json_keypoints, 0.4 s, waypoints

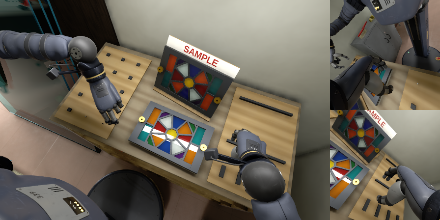R 481 -299 144, 0 0 -100, 98 18 0, 55, tips 15 12 124, 24 82 125, 6 82 125, -10 40 66, -22 39 59. L 371 118 145, -1 0 -100, 54 84 0, 55, tips 15 -12 124, 24 -81 125, 6 -81 125, -10 -40 66, -22 -39 59. Base. Camera 270 -194 708, 34 25 -91, 54 -84 -3
{"right": {"points": [481.6, -298.9, 264.3, 444.3, -305.2, 144.4, 518.4, -291.9, 144.2], "thumb": [15.0, 11.6, 124.5], "index": [23.8, 81.8, 125.1], "middle": [6.3, 81.9, 125.1], "ring": [-10.3, 40.1, 66.0], "little": [-21.7, 39.5, 59.0]}, "left": {"points": [371.9, 117.4, 264.6, 391.4, 149.1, 144.5, 351.2, 86.1, 144.6], "thumb": [15.1, -11.7, 124.3], "index": [23.9, -81.5, 125.0], "middle": [5.9, -81.4, 125.1], "ring": [-10.0, -40.3, 66.0], "little": [-21.7, -39.2, 59.2]}, "base": [0.0, 0.0, 0.000]}

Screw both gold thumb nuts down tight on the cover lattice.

{"right": {"points": [481.3, -298.7, 264.4, 443.9, -305.0, 144.5, 518.2, -291.8, 144.3], "thumb": [14.9, 11.5, 124.5], "ring": [-10.3, 40.1, 65.9], "little": [-21.5, 39.5, 59.2]}, "left": {"points": [371.5, 115.2, 264.5, 391.1, 146.9, 144.5, 350.7, 83.9, 144.6], "thumb": [15.6, -11.7, 124.4], "index": [23.9, -81.2, 124.7], "middle": [6.0, -81.5, 125.2], "ring": [-10.0, -40.2, 65.7], "little": [-21.5, -39.3, 59.2]}, "base": [0.1, 0.0, 0.000]}
